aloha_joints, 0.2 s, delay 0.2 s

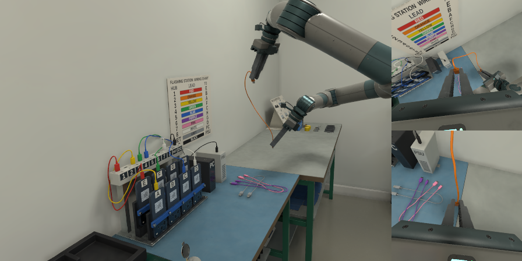R joints 71 44 -84 125 -140 82 -104, 632 -173 161, 59 6 -81, 9 -100 -1, 12. L joints 124 18 -96 88 -79 78 -131, 676 -5 519, 43 -17 -89, -37 -93 0, 16. Torso joints 704. Base. Camera 248 1283 566, 49 -84 -21, -87 -49 -5
[2.159, 0.322, -1.671, 1.539, -1.375, 1.355, -2.287, 0.12, 1.247, 0.768, -1.458, 2.182, -2.444, 1.439, -1.808, 0.09, 0.704, 0.000, 0.000, 0.000]

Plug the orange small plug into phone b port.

[2.181, 0.558, -1.762, 1.823, -1.533, 1.324, -2.030, 0.00, 1.400, 0.825, -1.363, 2.246, -2.227, 1.542, -1.832, 0.00, 0.704, 0.000, 0.000, 0.000]
